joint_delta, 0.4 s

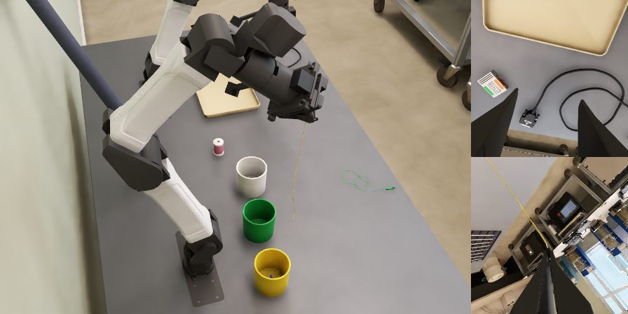R joints -5 -22 66 85 93 36, 277 -303 384, 76 -13 -64, 48 76 43, 4. L joints 0 23 76 79 89 1, 398 293 124, 3 -2 -100, -1 100 -2, 75. Camera -31 -917 977, 19 67 -72, 96 -27 0

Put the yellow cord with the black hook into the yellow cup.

R369429507500521374496
